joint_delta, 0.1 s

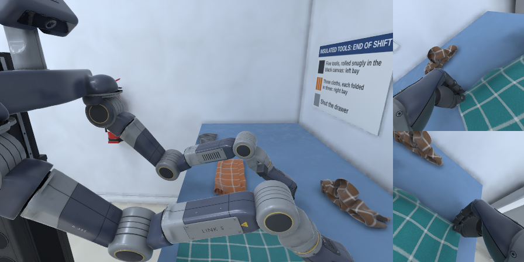R joints -22 49 31 65 -16 -70 -7, 674 -138 845, 2 6 -100, 100 1 3, 0, tips 15 40 126, 22 53 126, 3 49 126, -13 47 122, -27 49 109. L joints 2 48 -23 65 7 -73 22, 668 99 845, 2 -5 -100, -100 -2 -2, 0, tips 16 -37 125, 21 -51 126, 4 -47 126, -13 -47 122, -28 -49 110. Torso joints 527. Base. Camera 454 -475 1282, -8 95 -30, 100 7 -4

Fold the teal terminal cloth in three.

R483485515553507487488500t501517494i499491497m501494497r500500500l500500500 L507481500554494486504500t500482494i499510497m500504498r500499500l500500500 B500500500
